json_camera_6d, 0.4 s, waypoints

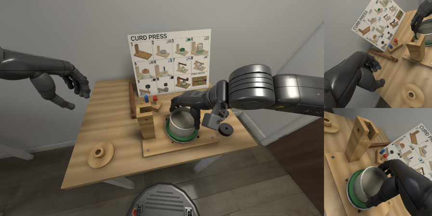R 82 34 403, -2 62 78, -73 -55 41, 96, tips 15 -11 123, 21 102 124, 4 102 125, -13 96 122, -28 94 107. L -225 -24 287, 2 64 77, -37 72 -59, 29, tips 15 -25 124, 21 -68 125, 4 -69 125, -12 -69 121, -28 -71 109. Base. Head 4 40. Camera 431, -1 -64 -77
{"right": {"position": [0.082, 0.034, 0.403], "rotation": [-0.685, 0.562, -0.463, -0.728, -0.546, 0.414], "gripper": 0.096, "thumb": [0.015, -0.011, 0.123], "index": [0.021, 0.102, 0.124], "middle": [0.004, 0.102, 0.125], "ring": [-0.013, 0.096, 0.122], "little": [-0.028, 0.094, 0.107]}, "left": {"position": [-0.225, -0.024, 0.287], "rotation": [0.931, 0.271, -0.246, -0.366, 0.716, -0.595], "gripper": 0.029, "thumb": [0.015, -0.025, 0.124], "index": [0.021, -0.068, 0.125], "middle": [0.004, -0.069, 0.125], "ring": [-0.012, -0.069, 0.121], "little": [-0.028, -0.071, 0.109]}, "base": [0.000, 0.000, 0.000], "head": [0.070, 0.699]}

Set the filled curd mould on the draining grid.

{"right": {"position": [0.082, 0.034, 0.402], "rotation": [-0.685, 0.562, -0.463, -0.728, -0.546, 0.414], "gripper": 0.084, "thumb": [0.014, 0.018, 0.128], "index": [0.020, 0.084, 0.127], "middle": [0.004, 0.091, 0.125], "ring": [-0.012, 0.092, 0.122], "little": [-0.028, 0.095, 0.107]}, "left": {"position": [-0.225, -0.024, 0.287], "rotation": [0.931, 0.271, -0.246, -0.366, 0.716, -0.595], "gripper": 0.096, "thumb": [0.015, 0.012, 0.123], "index": [0.024, -0.104, 0.125], "middle": [0.006, -0.105, 0.126], "ring": [-0.010, -0.038, 0.073], "little": [-0.021, -0.039, 0.072]}, "base": [0.000, 0.000, 0.000], "head": [0.070, 0.698]}
